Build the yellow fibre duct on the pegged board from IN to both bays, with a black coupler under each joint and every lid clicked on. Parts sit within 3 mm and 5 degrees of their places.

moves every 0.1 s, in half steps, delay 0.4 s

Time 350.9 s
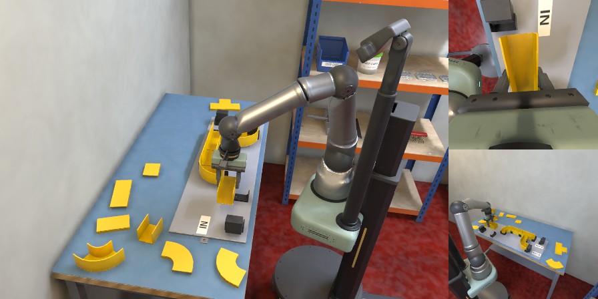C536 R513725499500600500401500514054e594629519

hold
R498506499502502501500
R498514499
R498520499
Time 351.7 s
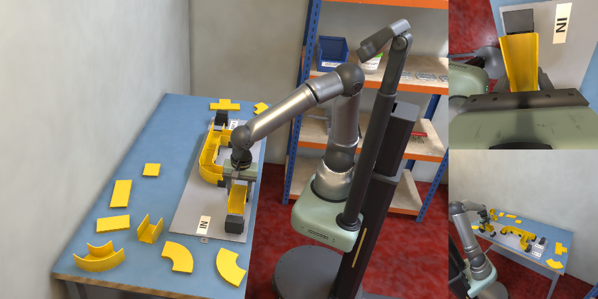C536 R518729495500600501401500515054e595630518

R500522500
R500520500
R500520500
R500520500
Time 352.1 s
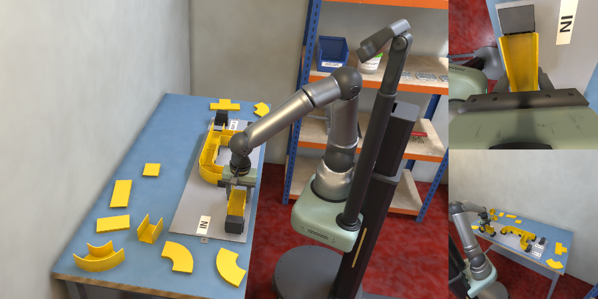C536 R518736496500600501401500516054e592631515

R500516500
R500510500
R500506500
hold
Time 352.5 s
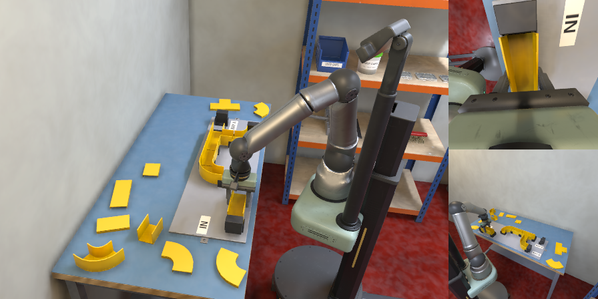C536 R518740495500600501401500516054e591632513

R500502500
hold
hold
R500502500500500500513
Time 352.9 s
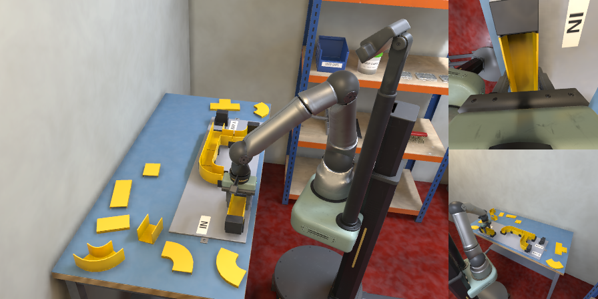C536 R518742495500600501401500516054e590633512

hold
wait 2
R500494500
R500486500
R500472500
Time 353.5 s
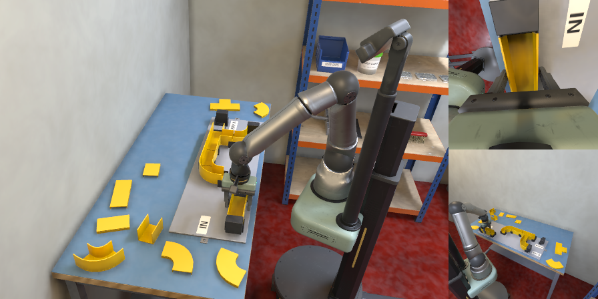C536 R518743495500600501401500516067e590633512

R500454500
R495444496499502502460
R484442490499504504500
R465452478496508507500
R441468463492514510500e486512472
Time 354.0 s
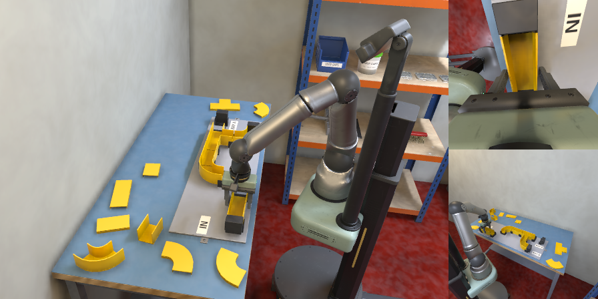C536 R518738495500600501401500516067e592631515

R418484449489518513500e470524452
R403494439485522518500e459530446
R396498435483524519500
R394500432481524519500
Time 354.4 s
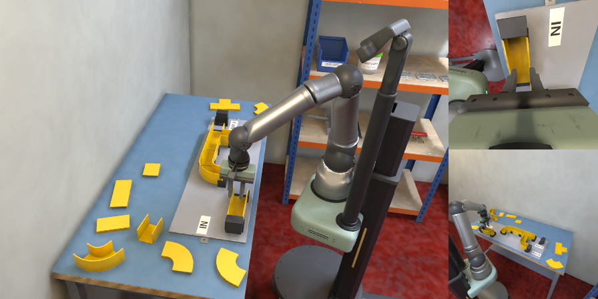C536 R512727492496600498402496521027e592631515

R394500434481524519500
R394498434479524518500
R392498431477524518500
R392498433477524518500
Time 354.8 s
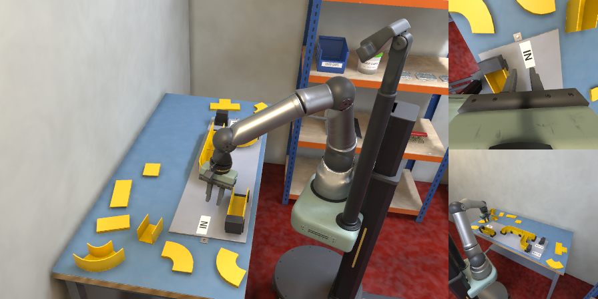C536 R491725478483598489408488538027e582639503

R394498434477524518500
R394498434475522517500
R394498434474522514500
R394498434474522514500
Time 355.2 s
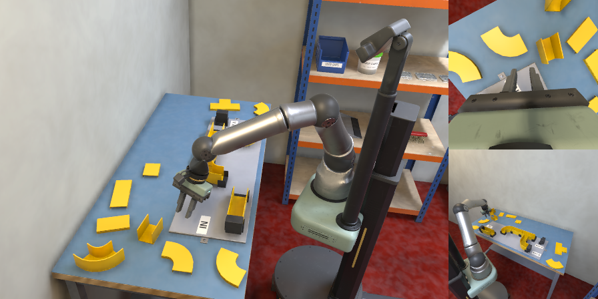C536 R467724463468592479419484556027e570650495

R397506435474520514500
R399516438472518514500
R409528445475516512500
R428536456480512510500
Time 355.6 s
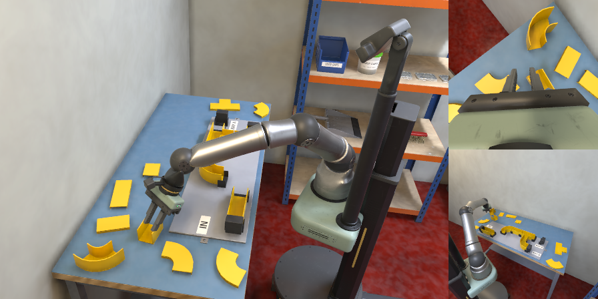C536 R444724449454584470431488572027e555665491

R452534469485508507500
R472526484490506503500
R487514494
R496506499499500502500
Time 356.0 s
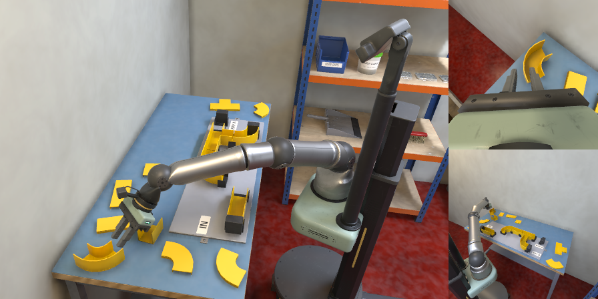C536 R424729436443573462442497581027e540688491

hold
hold
hold
R498506499
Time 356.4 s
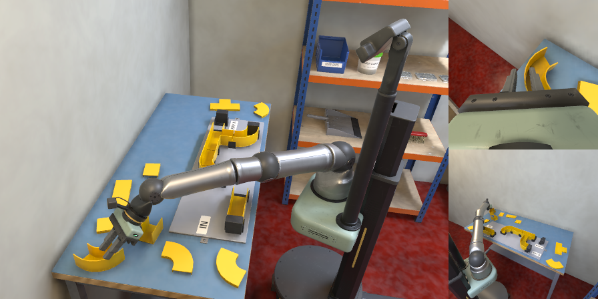C536 R419733432440570460445500583027e536695493

R498516499
R499532502
R499540502
R500540500
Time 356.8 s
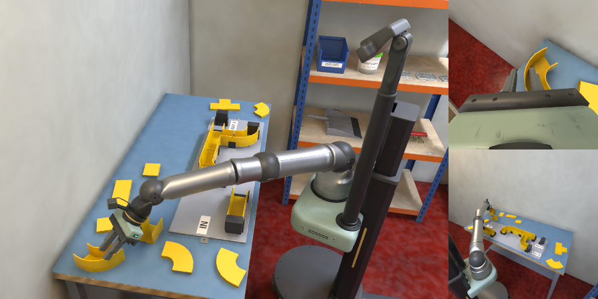C536 R419733432440570460445500583027e536696493

R500534500500502500500
R500522500
R500512500500500500474
R500506500
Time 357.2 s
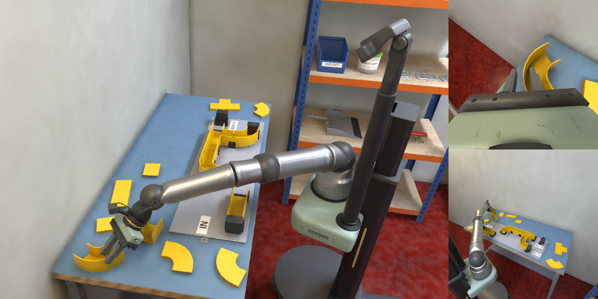C536 R418741433440570460445500583027e536697492

hold
hold
R500500500
R500492500
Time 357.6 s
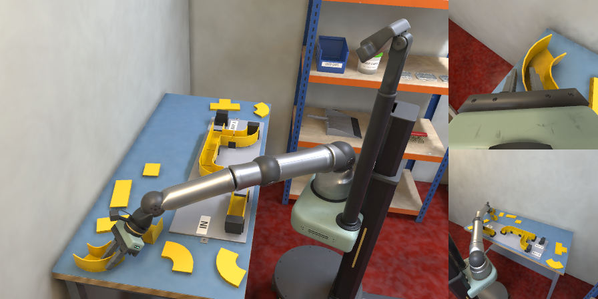C536 R418745433440569461445500584006e537698491

R503480503
R509458511503496499500
R519438519507490498500
R528422529510486495500e521438507
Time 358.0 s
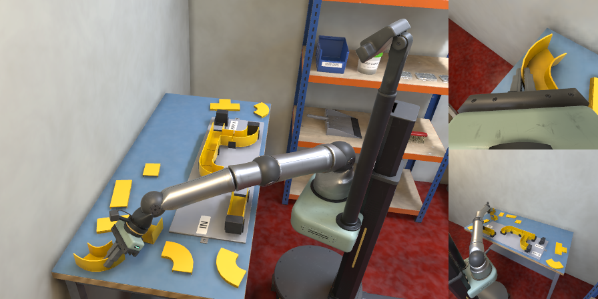C536 R418745432440570461445500584005e537698491

R540416539513480494500
R548426550517474493500
R560442561518470491500
R569468570520464490500
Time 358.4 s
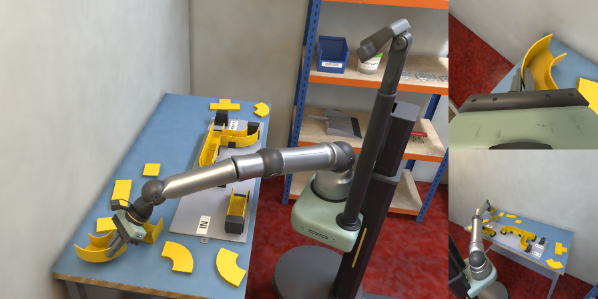C536 R422732437444572460440497580005e540687492

R576486579521458488500
R581498583519454488500
R583502585517452487500
R585504586513452487500
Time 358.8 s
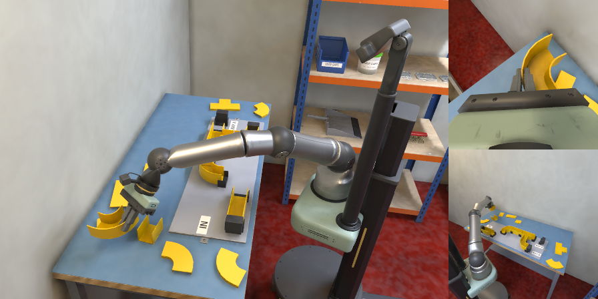C536 R435719450457581459423491563005e547668498

R585504586511452487500e522458541
R584502588508450488500e521464539
R585502586506448487500
R584502588502448488500
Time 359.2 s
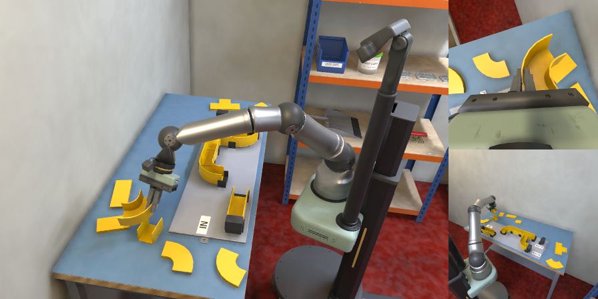C536 R453719468480588458405493531005e553654508

R585502586498450487500
R584500588496450486500
R584500588494450487500
R584500588489450488500
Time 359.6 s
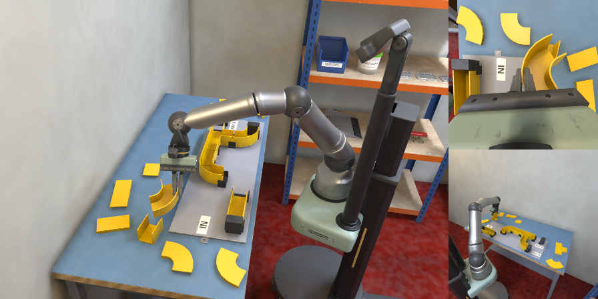C536 R472719487503591458400500492005e558646518

R584498588487452487500
R582500587486452487500e507490530
R582502587483454488500e504494527
R578510586479456487500
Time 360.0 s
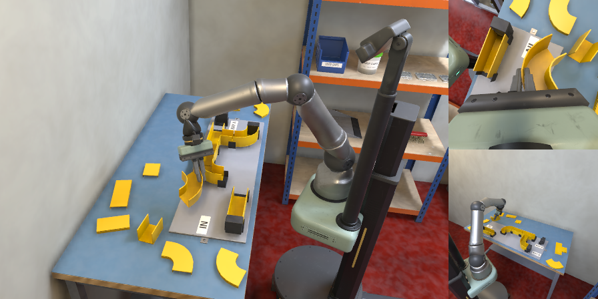C536 R491719506527587459411507456005e561641528

R576518581479458487500
R561526568480466489500
R546530552484476492500
R527526532491486495500
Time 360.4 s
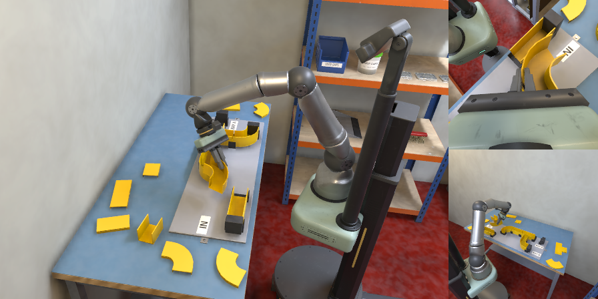C536 R509719525549578461432506427005e563639535

R514518515497494497500
R504510506
hold
hold
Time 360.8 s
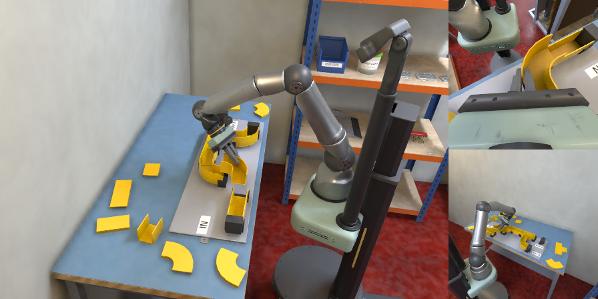C536 R519725536561570463447500415005e560640539

hold
R501506498498496499500
R501512498498494499500
R500518500
R500520500
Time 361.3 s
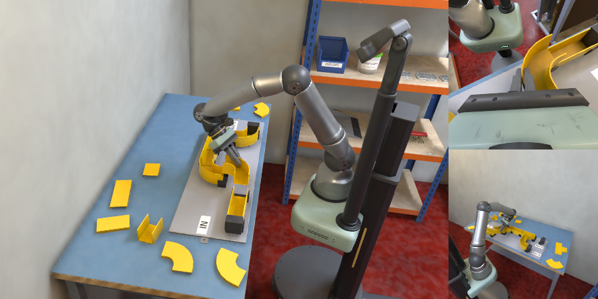C536 R520726537561570463448500415005e560640539

R500524500
R500528500
R500526500
R500522500
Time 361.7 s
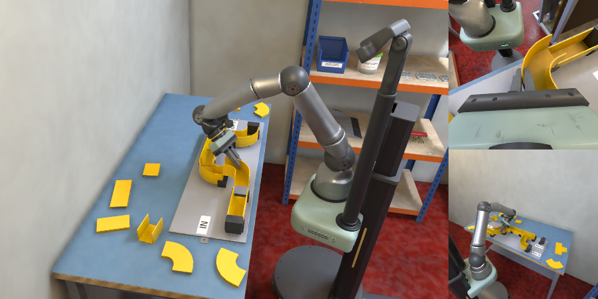C536 R520729537563569464450500413005e558642539

R500522500
R500522500
R498518499
R498516499
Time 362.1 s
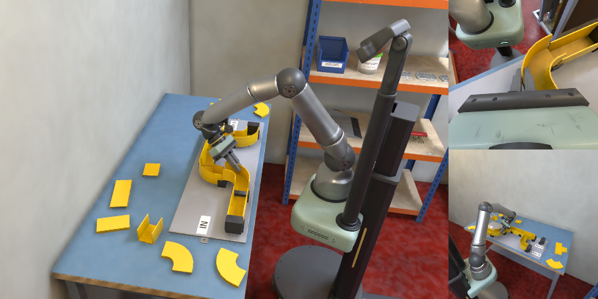C536 R520735537563569464450500413005e555644539

R499512497
R501508498
hold
hold
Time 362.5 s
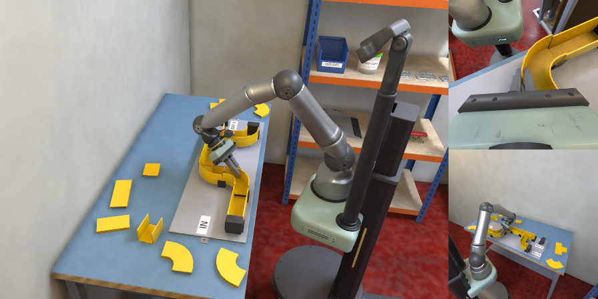C536 R520739537563569464450500413005e553645539

R500500500500500500500
hold
hold
hold
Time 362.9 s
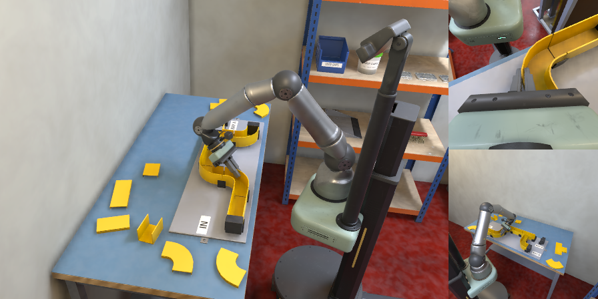C536 R520741537562570464450500413005e553645539

R500500500500500500513
hold
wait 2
R500498500
R500490500499500497500
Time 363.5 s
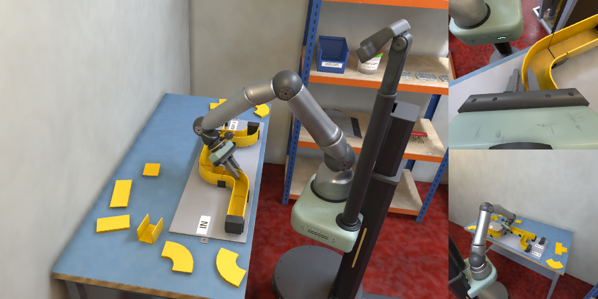C536 R520741537562570464450500413018e553645539

R500478500
R500460500
R497446497502500501540
R489442490504504501540
R476450477509510503533
R457466458518518504500
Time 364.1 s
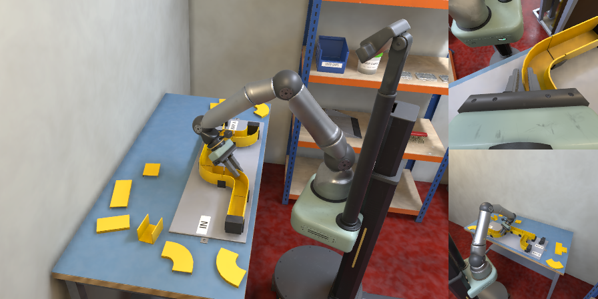C536 R520737537563569464450500413018e555644539

R437482438523526506500
R422496427527532507500
R413504421530538510500
R410506418530540512500
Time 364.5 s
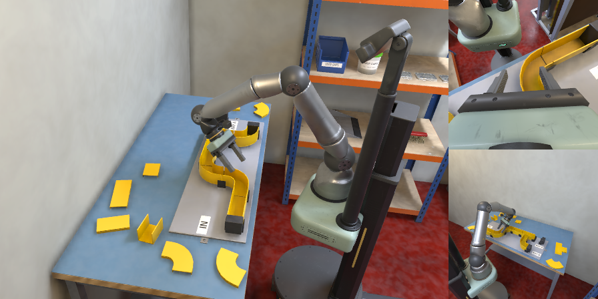C536 R516725533559572465445504416069e559641537

R410504418526542511500e480528449
R410504418523544512500
R410506418523544514500
R410504418521546513500
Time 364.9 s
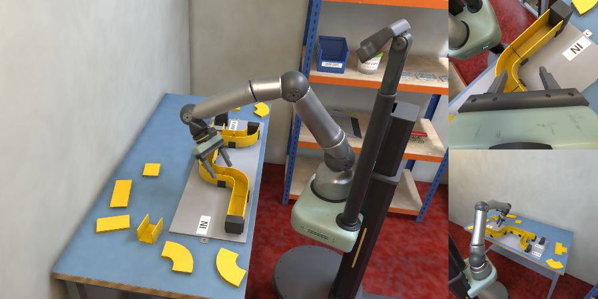C536 R498724517546583468426516435069e556645529

R408504418518548515500
R408506418516546516500
R409508420514546515500
R411518421511546517500
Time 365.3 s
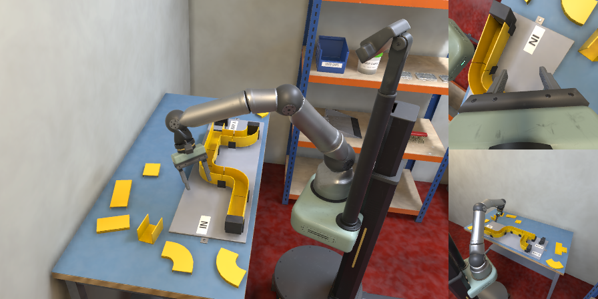C536 R479725499528592472408518466069e550653518

R418526430507542515500
R435534444504536512500
R450536460503526510500
R472528476502514507500
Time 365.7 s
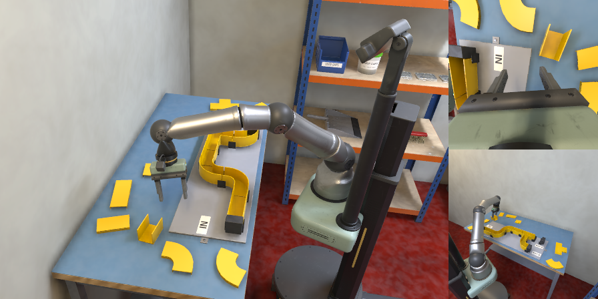C536 R459726480509597477400509503069e542667508

R486518491501506504500
R494506498499502502500
hold
hold
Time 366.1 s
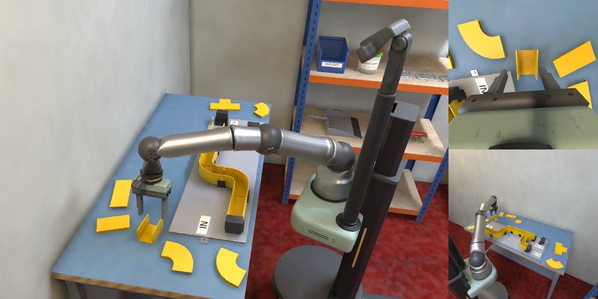C536 R446733469496598480403501526069e536680505

hold
R500508500
R500518500
R502530501
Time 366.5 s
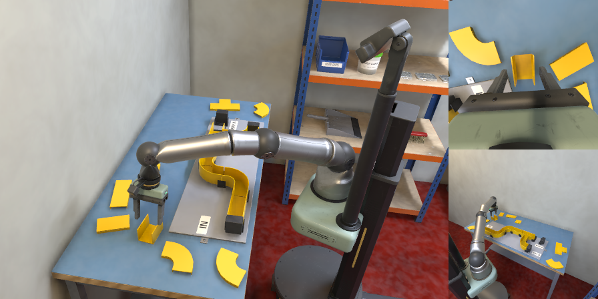C536 R445734468494598480404500528069e536680504

R501540503
R499540502
R500536500500502500500
R500524500
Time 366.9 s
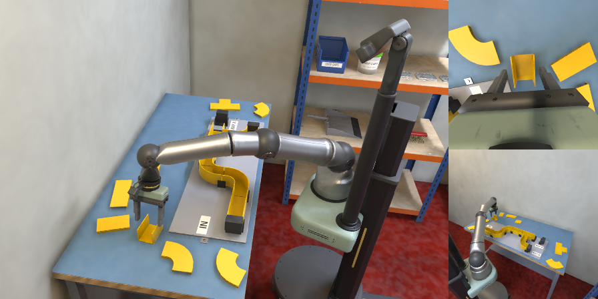C536 R445738468494598480404500528069e536680504

R500512500500500500477
hold
R499502502
hold
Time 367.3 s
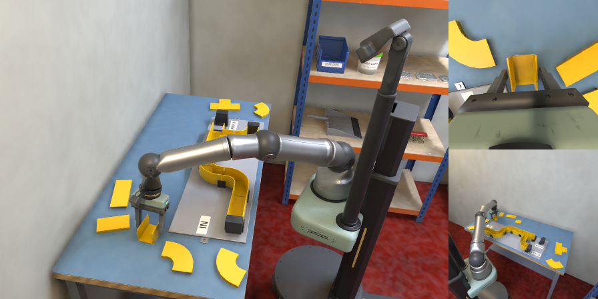C536 R445746468494598480404500528069e536681503

R499500502
R499492502
R501478504499498502500
R504454512501492503500
R511434525504486501500e513470506
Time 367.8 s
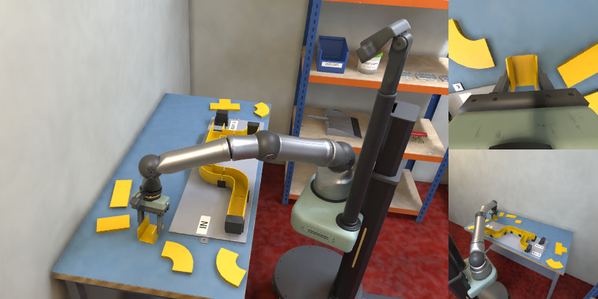C536 R445746469494598480404500528053e536681503

R514418541505478504500e516458514
R518410553505470504500e519450524
R523420569507462504500
R527442581509454505500
